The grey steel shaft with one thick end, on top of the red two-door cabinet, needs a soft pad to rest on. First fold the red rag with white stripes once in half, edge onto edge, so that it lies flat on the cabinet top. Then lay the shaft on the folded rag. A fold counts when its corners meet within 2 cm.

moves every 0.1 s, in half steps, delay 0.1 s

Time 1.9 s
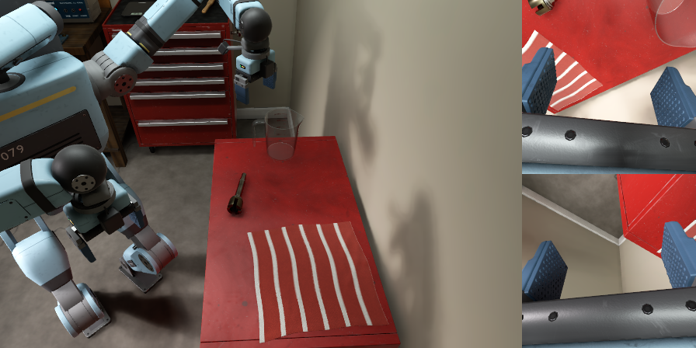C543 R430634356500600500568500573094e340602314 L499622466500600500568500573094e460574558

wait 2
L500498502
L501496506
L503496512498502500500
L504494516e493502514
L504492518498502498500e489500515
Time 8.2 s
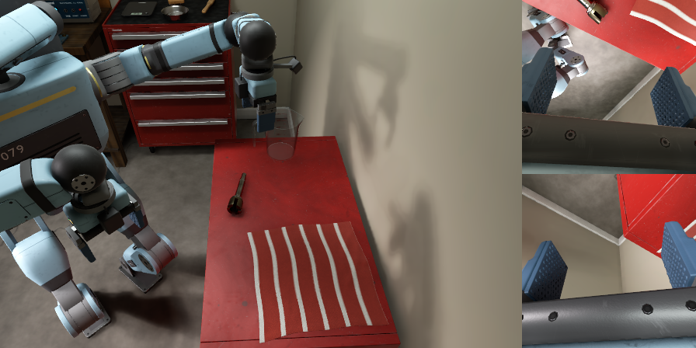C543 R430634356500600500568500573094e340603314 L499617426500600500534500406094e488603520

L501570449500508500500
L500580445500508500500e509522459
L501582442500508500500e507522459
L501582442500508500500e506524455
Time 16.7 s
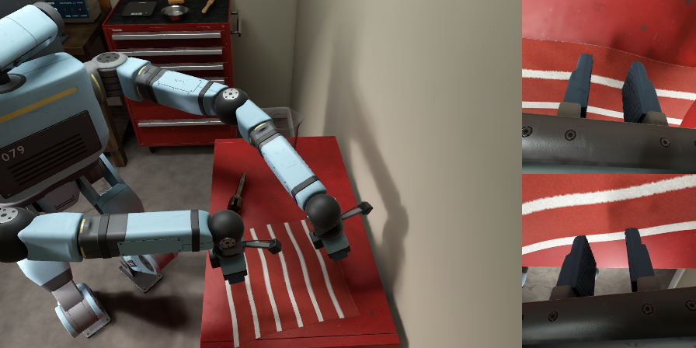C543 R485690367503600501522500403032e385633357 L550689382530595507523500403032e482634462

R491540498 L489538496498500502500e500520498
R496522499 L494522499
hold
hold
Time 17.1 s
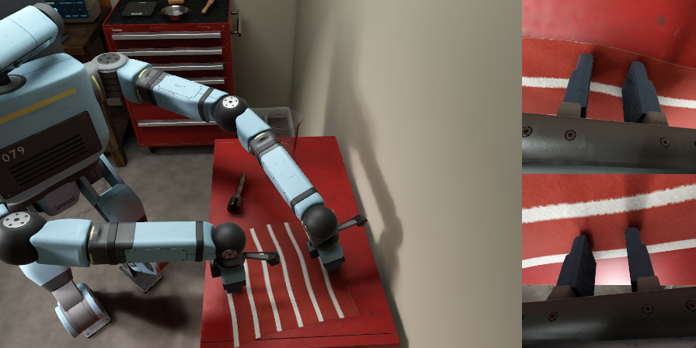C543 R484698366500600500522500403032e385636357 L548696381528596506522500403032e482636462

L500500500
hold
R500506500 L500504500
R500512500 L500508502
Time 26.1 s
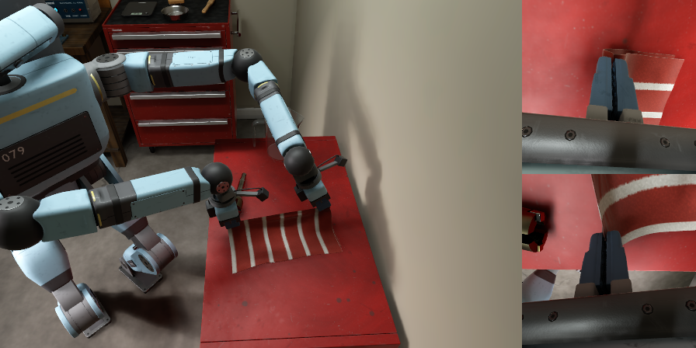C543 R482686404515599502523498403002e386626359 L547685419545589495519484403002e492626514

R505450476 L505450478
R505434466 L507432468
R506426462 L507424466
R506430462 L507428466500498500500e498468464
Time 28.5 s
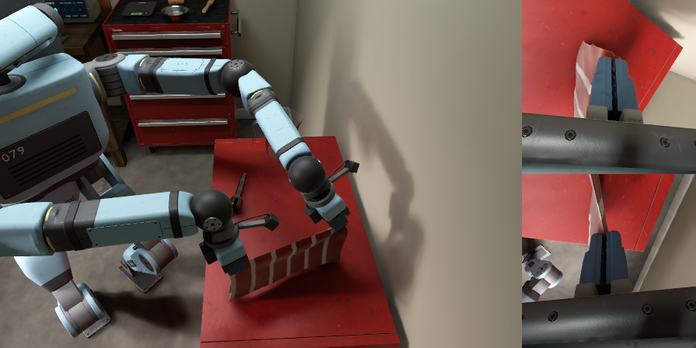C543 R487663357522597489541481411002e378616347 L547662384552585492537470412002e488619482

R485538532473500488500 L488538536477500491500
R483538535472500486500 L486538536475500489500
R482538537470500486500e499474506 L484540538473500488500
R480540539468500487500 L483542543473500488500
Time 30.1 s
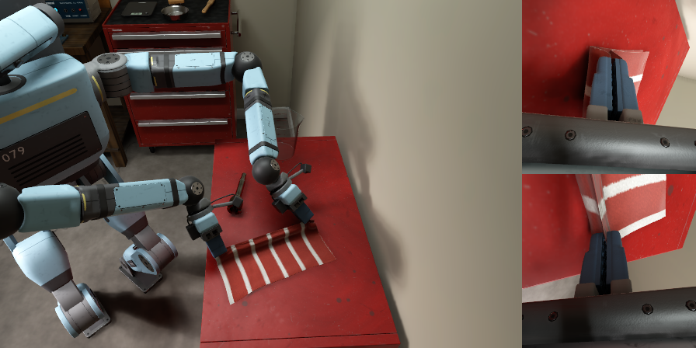C543 R475692384541575448531435431002e383614356 L535690412565566462528433431002e491634525

hold
R500490500491500498500e500502500 L499492504493500497500
R498482502484500493500e502506502 L497482507488500494500
R495476507479500490500e504500507 L498476509486500493500
R495474505479500490500e504500507 L497476507486500493500
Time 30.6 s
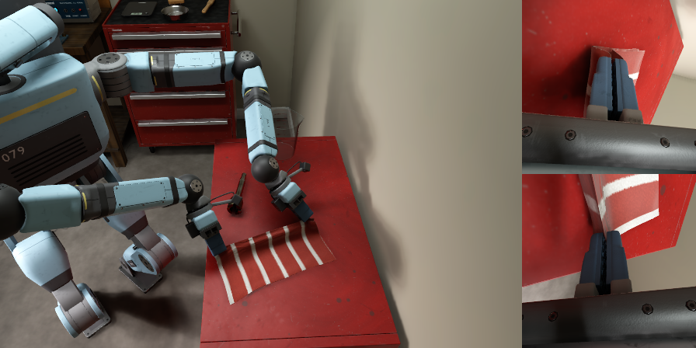C543 R474689385543569442529429436002e383614356 L535688412566562459526429435002e490634528

R497478505482500492500e503504505 L497480507488500494500
R498486502486502493500e503504505 L499482506491500496500
R498492502e503504503
L500496502498500498500
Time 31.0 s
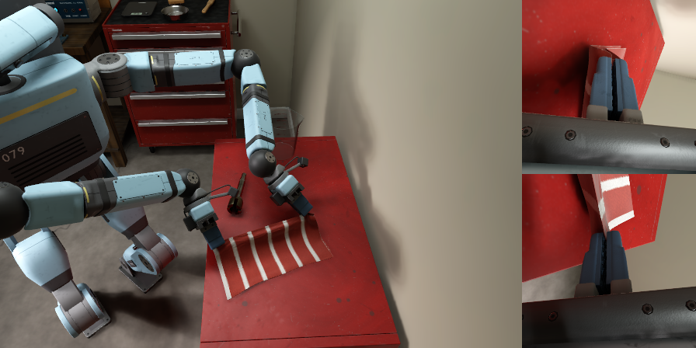C543 R474685386547559434524420445002e384615357 L534684413568557454524423441002e489635531

R500500498 L500500502
hold
R500500500498500500500
R500496498 L502496500
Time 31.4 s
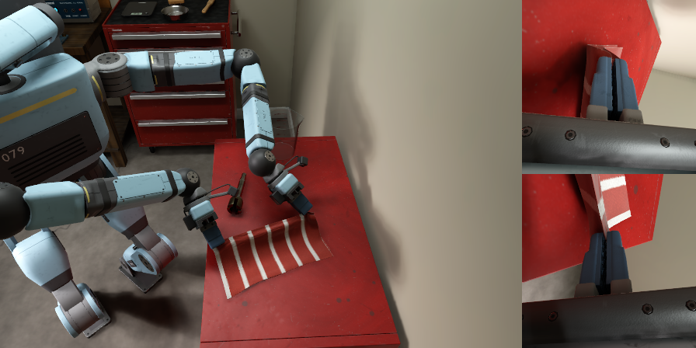C543 R474685386547559434524420446002e384615357 L534684413568556453523423441002e489635531

R504476491 L505476493
R508454482 L509454484
R510438473 L513436475
R513428466 L513428468
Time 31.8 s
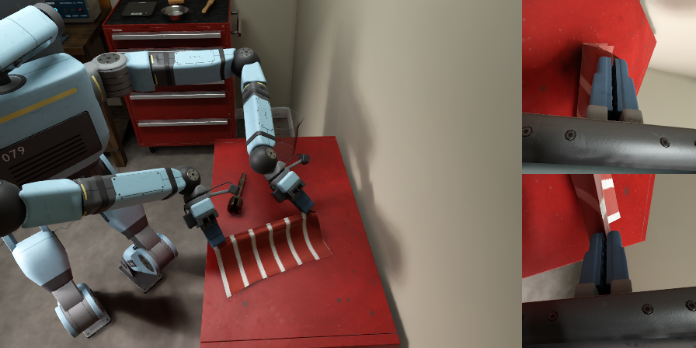C543 R475678383547559434525420446002e382610355 L536677411568556453523423441002e490632529

R515430466 L515430466e505466468
R514436464 L517438465
R517446459 L520444461
R520452454 L523452456
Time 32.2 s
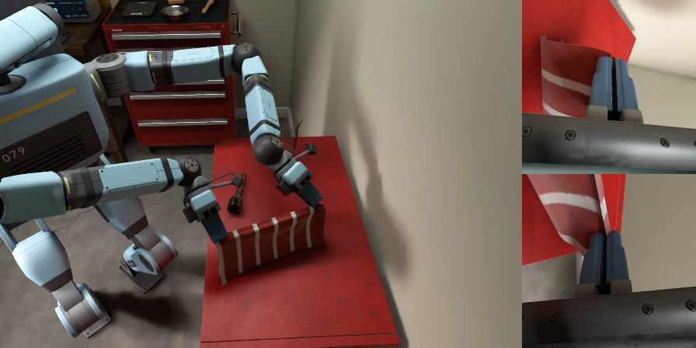C543 R479664375547559434525420446002e378604352 L539662403568556453523423441002e491626522

R523470448 L525470449
R526486441 L526488443
R529498438 L529498438
R529502436 L529502438
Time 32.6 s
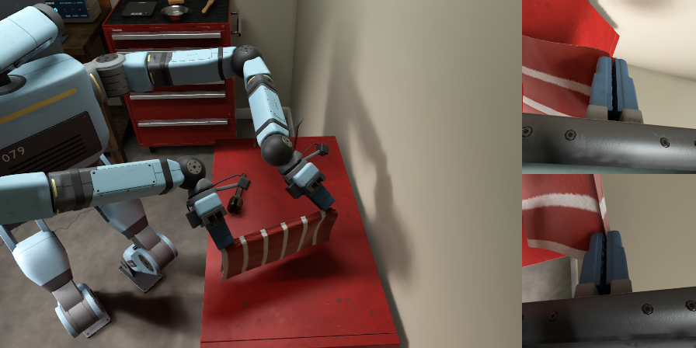C543 R484658364546559434525420446002e377604350 L544656391568556453523423441002e492624509

R527502437 L527502440
R527500437 L527500440e495496433
R527500438 L529498440
R526502441 L528498442
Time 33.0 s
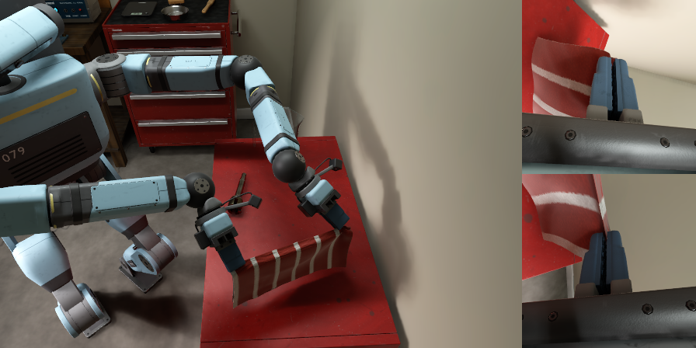C543 R490658350546559434525420446002e377608348 L551657378568556453523423441002e491624493

R521502450 L522500452
R516500463 L517500465
R508500482 L509500484
hold
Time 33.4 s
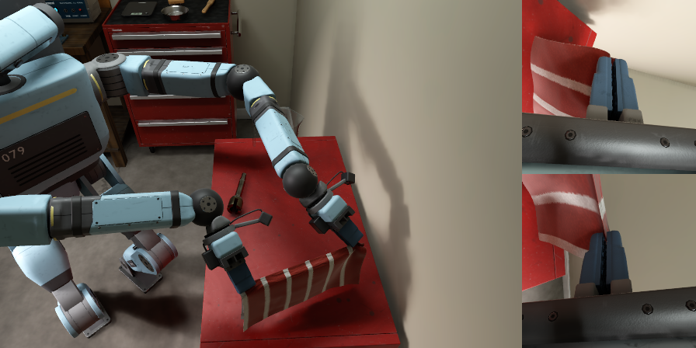C543 R495658341547559434525420446002e378611348 L555657368568556453523423441002e489625484

hold
hold
hold
hold
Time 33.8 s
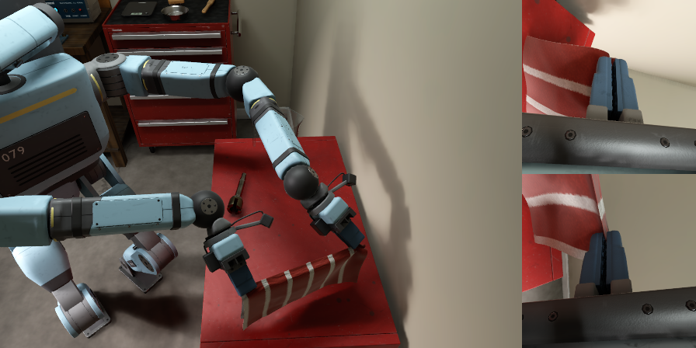C543 R495658340547559434525420446002e378611348 L555657368568556453523423441002e489625484

hold
hold
hold
hold
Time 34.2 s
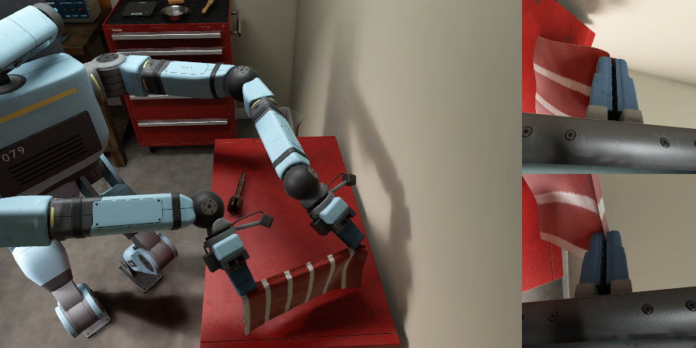C543 R495658340547559434525420446002e378611348 L555657368568556453523423441002e489625484

hold
hold
hold
hold
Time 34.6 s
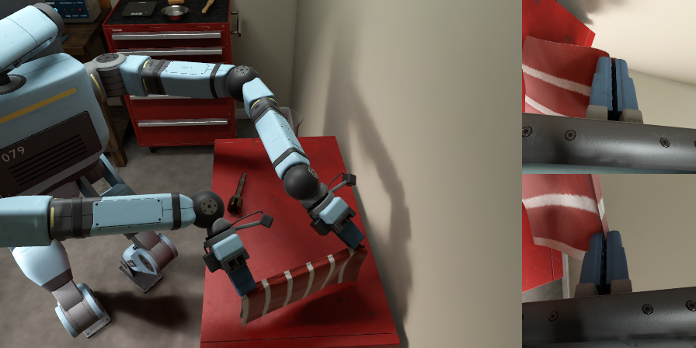C543 R495658340547559434525420446002e378611348 L555657368568556453523423441002e489625484

hold
hold
hold
hold
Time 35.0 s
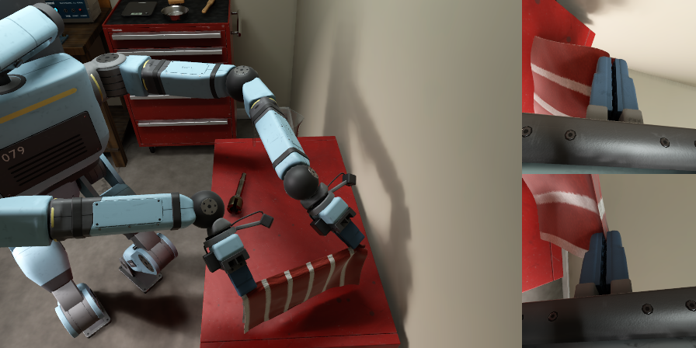C543 R495658340547559434525420446002e378611348 L555657368568556453523423441002e489625484

hold
hold
hold
hold
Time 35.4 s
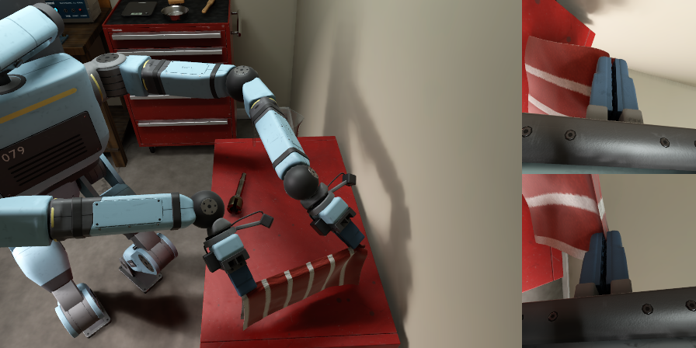C543 R495658340547559434525420446002e378611348 L555657368568556453523423441002e489625484

hold
hold
hold
hold
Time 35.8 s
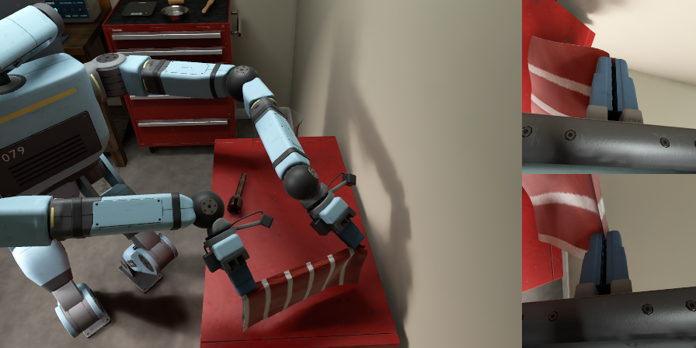C543 R495658340547559434525420446002e378611348 L555657368568556453523423441002e489625484

hold
hold
hold
hold
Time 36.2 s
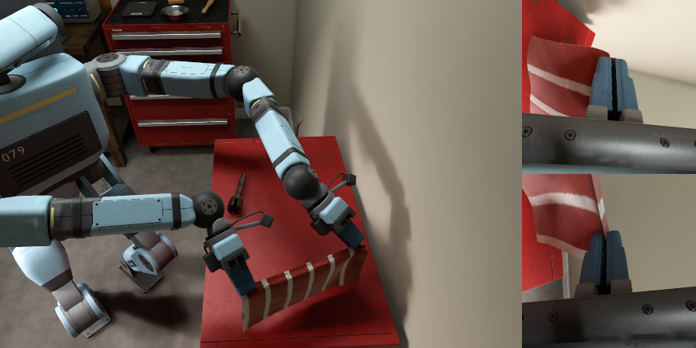C543 R495658340547559434525420446002e378611348 L555657368568556453523423441002e489625484

hold
hold
hold
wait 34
R495504507512500506500 L497504507507498505500
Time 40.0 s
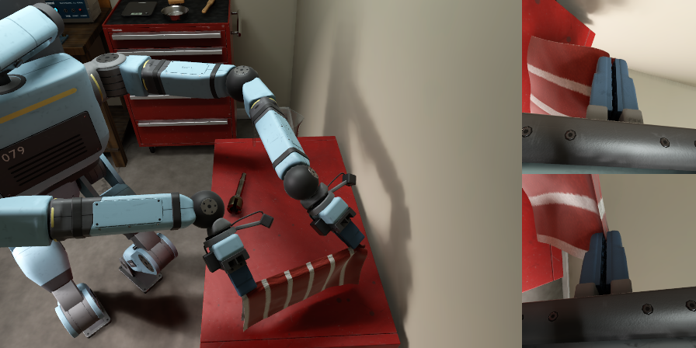C543 R495658340547559434525420446002e378611348 L555657368568556453523423441002e489625484

R491510516523500509500 L495508515516498509500
R488512521527500512500 L492512520523500509500
R489516525532500513500 L489516525525500511500
R486526530534500515500 L489524531525500511500
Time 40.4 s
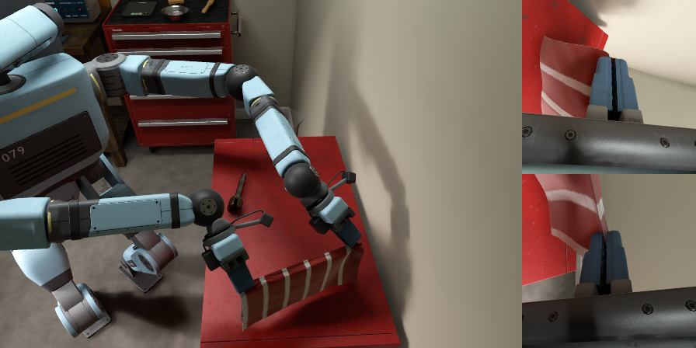C543 R493660344542572445530432433002e377613346 L553659371565566461528432432002e489624483

R483534535532500515500 L486532536525500511500
R480540539530500516500 L485538540525500511500e502492510
R479542542530500516500 L481542543525500511500
R478546546532500513500 L480546548525500511500
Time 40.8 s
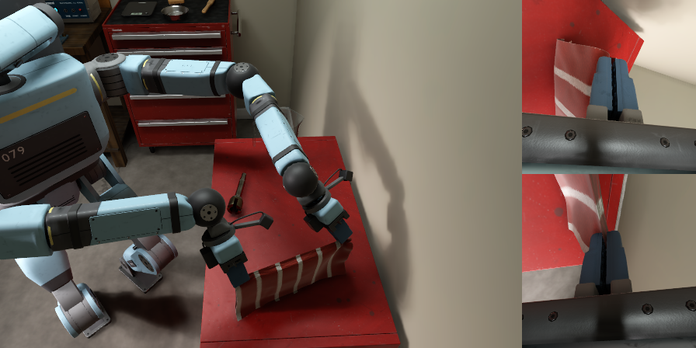C543 R489668352533587465537453419002e377619345 L550666379559577474533448421002e490623486

R477548550532500515500 L479550552527500512500
R477550552532500515500 L477552554527498512500
R475550553530500516500 L477552554525498511500
R474550549525500513500 L479550552521500510500
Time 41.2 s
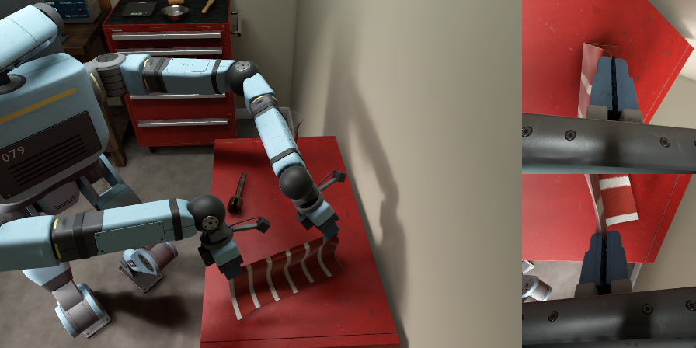C543 R484678363523596487540478411002e377627344 L545677390552585490537467413002e491625490

R476550548521502510500 L479550550518500508500
R478548548516502509500 L478550548516500507500
R480546546516500507500 L480548548513500505500e503504524
R482538539512500506500 L483538541509500504500e503500522
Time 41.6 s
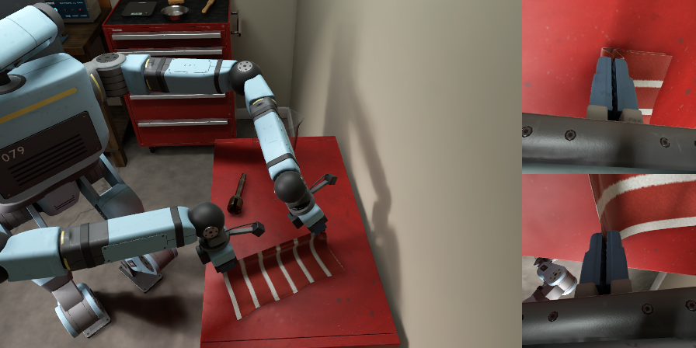C543 R479689374516599501541494409002e377634343 L540688401547588501538481409002e492627496

R483530533 L487528534e502504528
R484524530502500502500 L487524532e503510530
R486520530 L489522531502500500500e502510528
R487514525 L490516527e501504524
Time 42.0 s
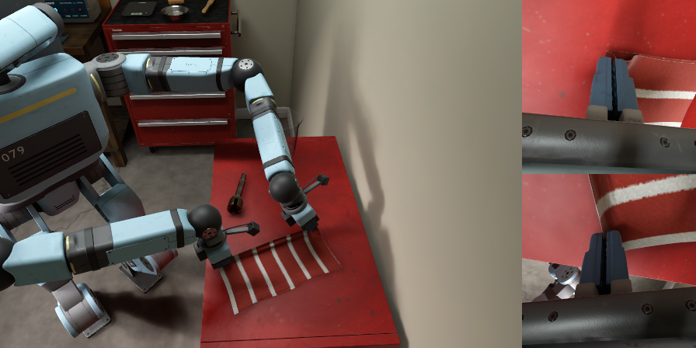C543 R476696381514599506541499409002e377638343 L536694409546589503538484409002e492629502

R489510523 L491510523
L495504513
R497502505
L502502502
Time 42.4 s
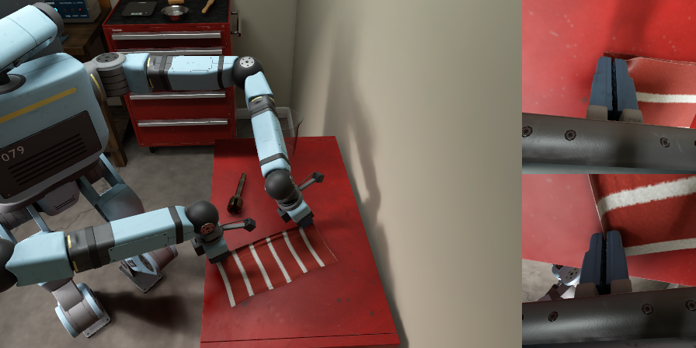C543 R474697385514599506541499409002e377638343 L535696412546589504538484409002e492629505

hold
R500500498500500500522 L500500502500500500522
hold
hold
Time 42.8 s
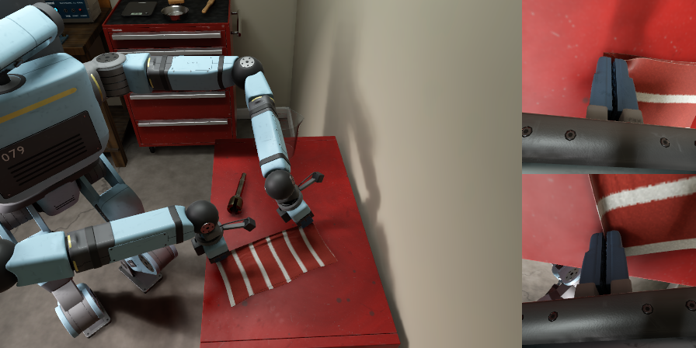C543 R474697385514599506541499409002e377638343 L535696412545589504538484409002e492629505

hold
hold
hold
hold
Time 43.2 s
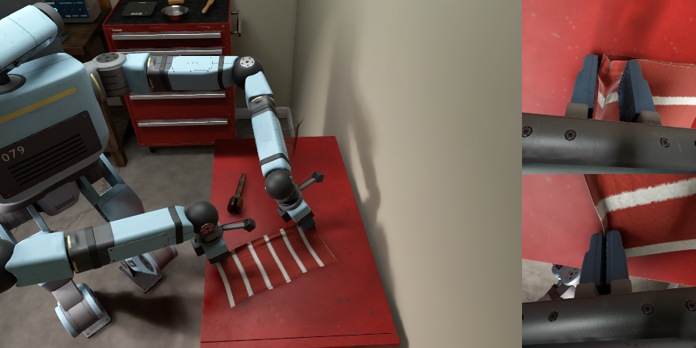C543 R474697385514599506541499409021e377638343 L535696413546589504538485409024e492629505

hold
R500496500500500500504 L500496500500500500504
R500478500 L500476500
R498456500 L497454503500498500536
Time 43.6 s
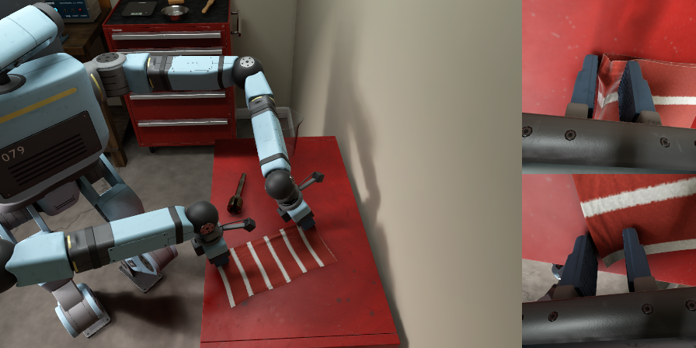C543 R474697385514599506541499409028e377638343 L535695412546589504538485409024e492629505

R493440504 L482438512497492503500
R485432506 L466436522495484507500
R470424511 L458450530494478510500e497476533
R456420514e477446472 L453468535492474512500e497480540
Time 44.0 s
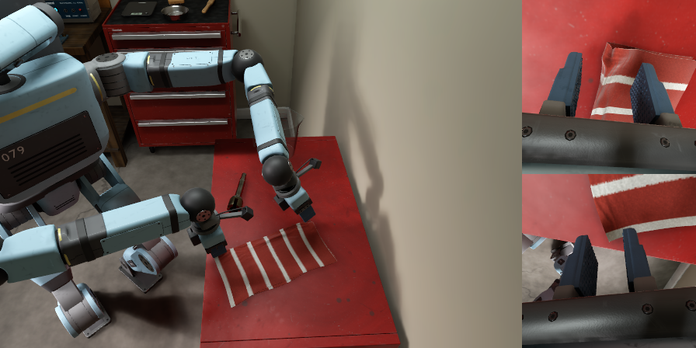C543 R472683386514599506541499409028e374629339 L530682416542591505546483413060e492623511

R443432519 L449482536493472514500e498496535
R437448522 L450490534493470514500e497500533
R447466518 L450496534491468516500
R461478511 L447498537491468516500
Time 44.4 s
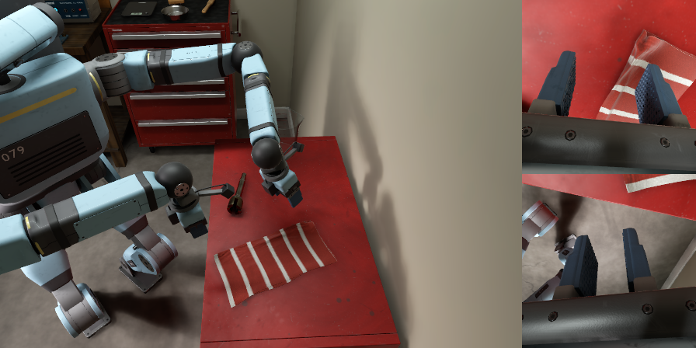C543 R459669390515599505541499409028e368620333 L519678424532595508565484426060e491622520

R481490506 L445498539491468514500
L445498537491468514500
R500500500 L446498535491468516500
L448500534491468516500
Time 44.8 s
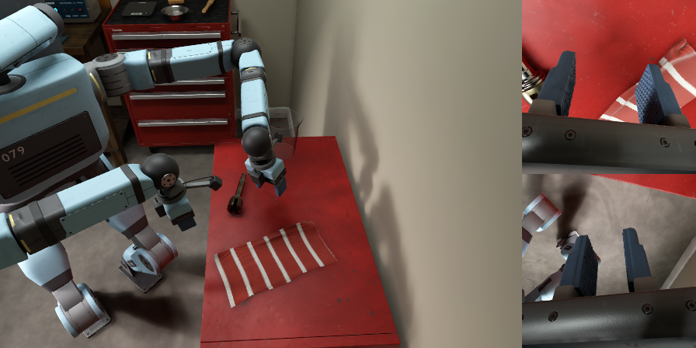C543 R456667391514599506541499409028e367619332 L507677432519598507583488445060e490624529

L452500531491468516500e490500539
L454502531493470514500
L445504537492474512500
L436508543492476512500
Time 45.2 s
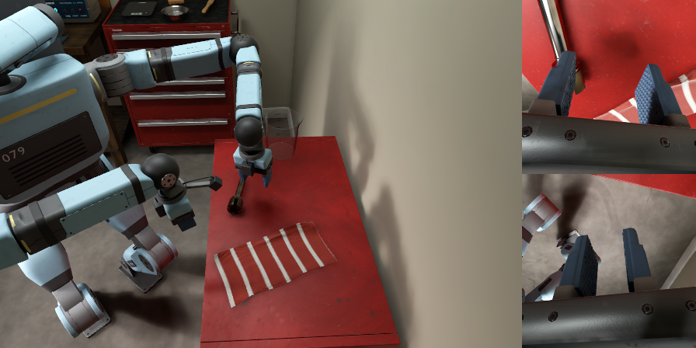C543 R456667391514599506541499409028e367619332 L496678439507600504594494467060e487625539

L443510540494480512500
L461508527498486509500
L480506513499492504500
hold
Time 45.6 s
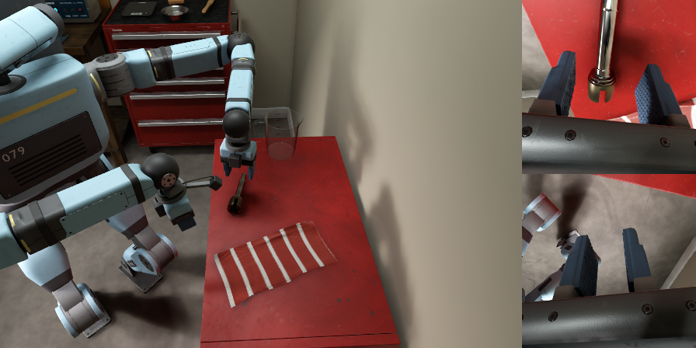C543 R456667391514599506541499409028e367619332 L485679446500600500598500480060e485627546

L500500500
hold
L500502498
L499518488
L499536480500498500500
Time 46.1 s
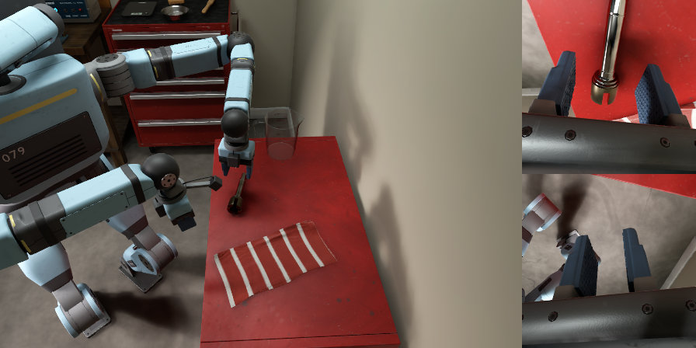C543 R455667391514599506541499409028e367619332 L485680446500600500598500481060e485628545

L499546478e509504477
L500548482
L499546488
L499544494
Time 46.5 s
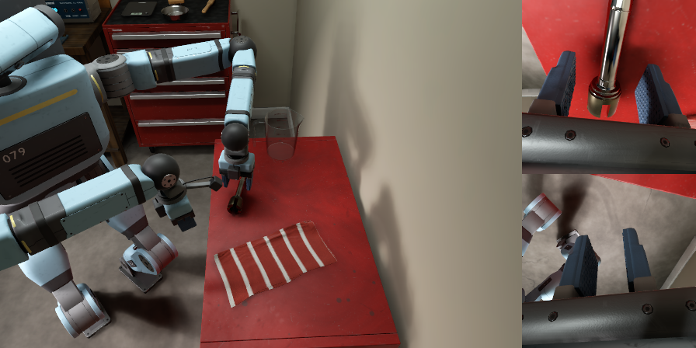C543 R456667391514599506541499409028e367620332 L485690442500600500598500481060e487630540

L500538498
L502530500
L500518500
L500506500
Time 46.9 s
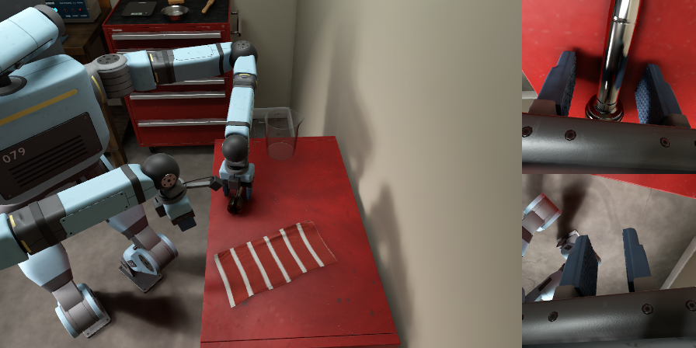C543 R456667391514599506541499409028e367620332 L485698441500600500598500481060e487632539

hold
L500500500500500500460
L500500500500500500460
L500500500500500500460
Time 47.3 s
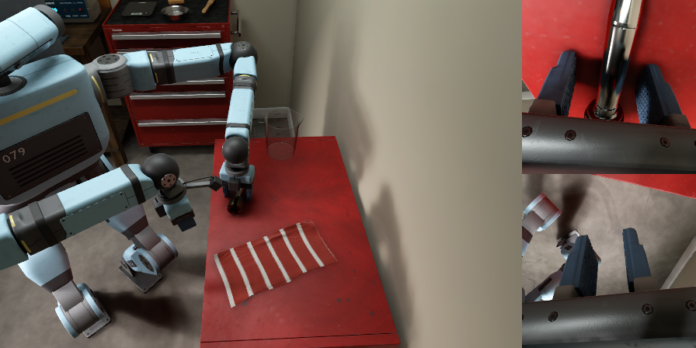C543 R456667391514599506541499409028e367620332 L485698441500600500598500481041e487632539

L500500500500500500470
hold
hold
L500496500
L500480500
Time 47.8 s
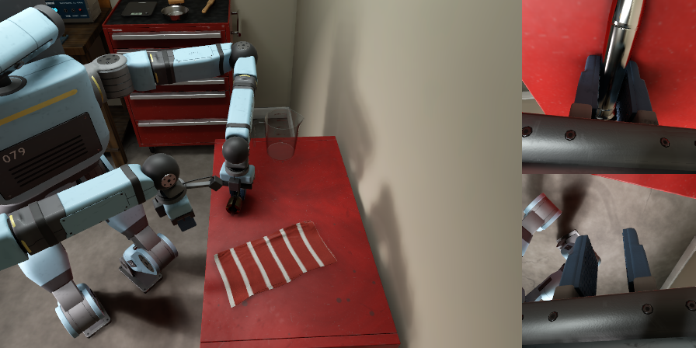C543 R456667391514599506541499409028e367620332 L485698441500600500598500482020e487632539

L500460500
L498442498
L498434500
L500444500e497478507
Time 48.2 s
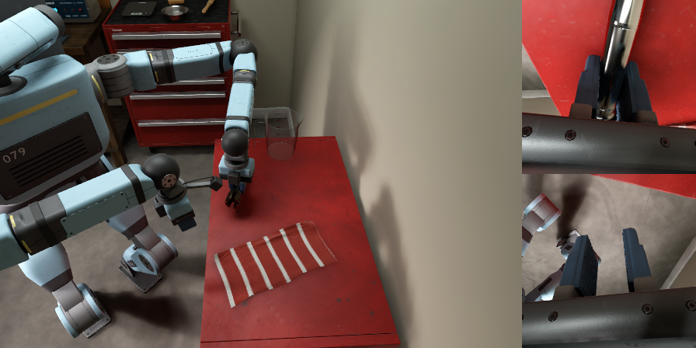C543 R456667391514599506541499409028e367620332 L485688441500600501598500481020e487629541

L500462500
L500480498
hold
L500496500
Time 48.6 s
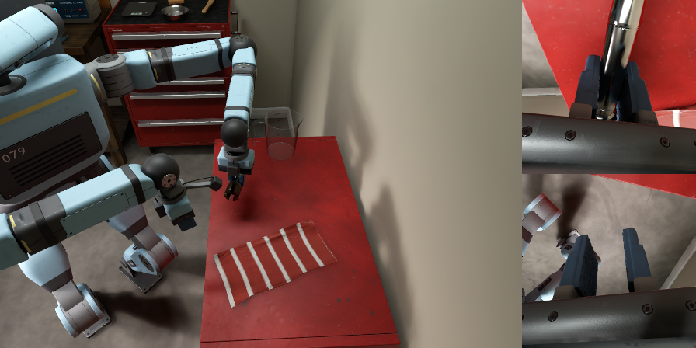C543 R456667391514599506541499409028e367619332 L485683441500600501598500481020e487627541

hold
L502496498
L507496478498510500500
L515496458498520500500
L523496439498528500500
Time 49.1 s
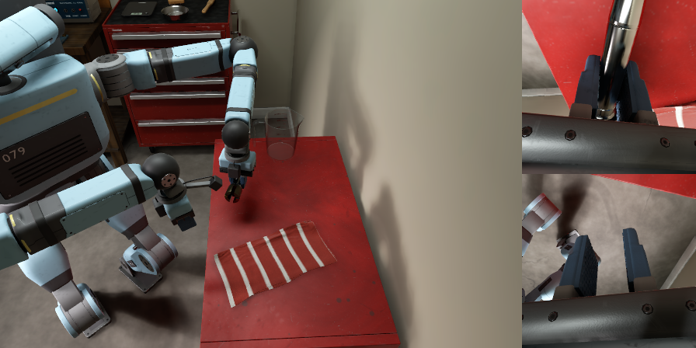C543 R456667391514599506541499409028e367619332 L486683437500600500597500474020e488627536

L527496430498532498500
L529494428498534498500e514496427
L529494428498534500500e511494432
L529494428498534500500e509496430
